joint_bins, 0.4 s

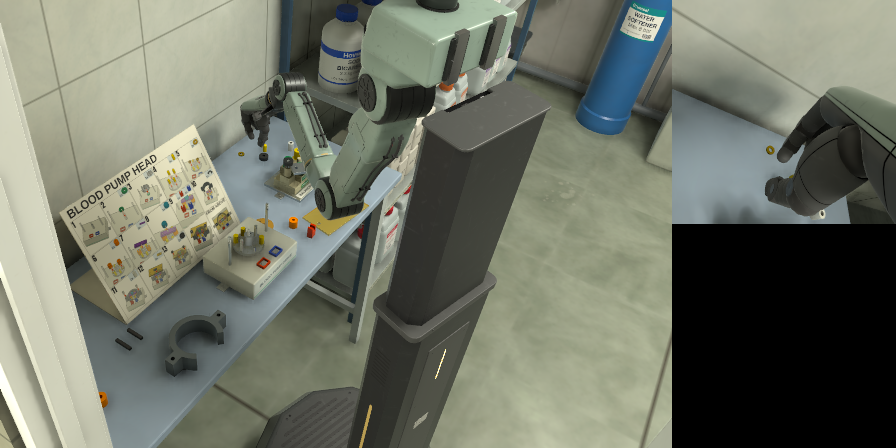R joints 17 16 97 9 -77 -17, 662 -128 139, 0 -5 -100, 100 1 0, 10, tips 19 35 149, 21 77 150, 8 52 90, -14 48 80. Torso joints 784. Base. Camera -578 806 1257, 50 -53 -68, -66 -75 10

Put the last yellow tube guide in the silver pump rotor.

150 164 54 173 143 54 23 128 128 128 128 128 128 128 128 128 128 128 128 128 128 128 128
